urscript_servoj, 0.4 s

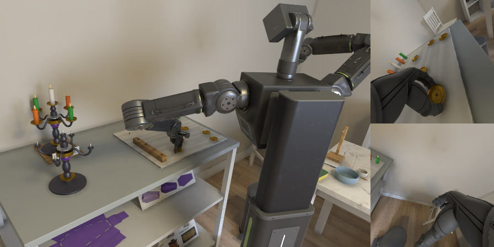R joints -9 128 15 119 99 -46 46, 482 -301 1184, 0 0 -100, 100 0 0, 81, tips 13 -10 103, 18 89 104, 3 90 105, -11 90 102, -24 88 86. L joints 8 78 -46 123 38 -32 29, 380 277 842, 0 0 -100, -87 49 0, 39, tips 13 -13 105, 20 -66 105, 5 -65 105, -8 -34 54, -18 -33 48. Torso joints 768. Base. Camera -803 594 1543, 87 -25 -42, -24 -97 9
servoj([-0.1595, 2.2418, 0.2625, 2.0684, 1.7299, -0.8043, 0.7976]) # right
rq_move(0) # right
set_thumb([0.013, -0.010, 0.103]) # right
set_index([0.018, 0.089, 0.104]) # right
set_middle([0.003, 0.090, 0.105]) # right
set_ring([-0.011, 0.090, 0.102]) # right
set_little([-0.024, 0.088, 0.086]) # right
servoj([0.1324, 1.3634, -0.7998, 2.1505, 0.6706, -0.5656, 0.5060]) # left
rq_move(130) # left
set_thumb([0.013, -0.013, 0.105]) # left
set_index([0.020, -0.066, 0.105]) # left
set_middle([0.005, -0.065, 0.105]) # left
set_ring([-0.008, -0.034, 0.054]) # left
set_little([-0.018, -0.033, 0.048]) # left
set_torso([0.768])
set_base([0.000, 0.000, 0.0000])

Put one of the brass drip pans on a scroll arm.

servoj([-0.1573, 2.2408, 0.2614, 2.0699, 1.7292, -0.8047, 0.7980]) # right
servoj([0.1289, 1.6314, -0.8054, 2.2587, 0.9679, -0.4509, 0.4087]) # left
rq_move(177) # left
set_thumb([0.013, -0.021, 0.104]) # left
set_index([0.020, -0.060, 0.104]) # left
set_middle([0.005, -0.060, 0.104]) # left
set_ring([-0.008, -0.033, 0.051]) # left
set_little([-0.018, -0.033, 0.045]) # left
